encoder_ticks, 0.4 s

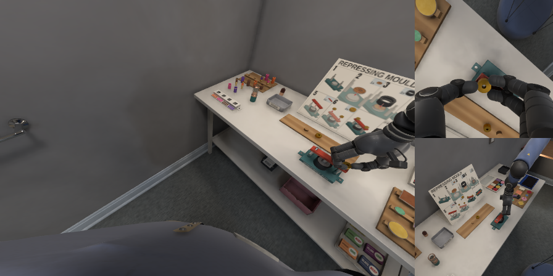R joints -23 125 18 137 -60 15 65, 503 -415 79, 0 0 -100, 3 100 0, 17, tips 0 -22 159, 15 18 160, -15 18 160. Torso joints 535. Base. Camera 128 14 545, 61 18 -77, 27 -96 -1
1785,3469,2254,3607,1360,2213,2791,17,0,-22,159,15,18,160,-15,18,160,535,0,0,2048

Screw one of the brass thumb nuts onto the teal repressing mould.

1777,3460,2268,3609,1347,2206,3319,2,0,-14,156,15,10,156,-15,12,157,536,0,0,2048
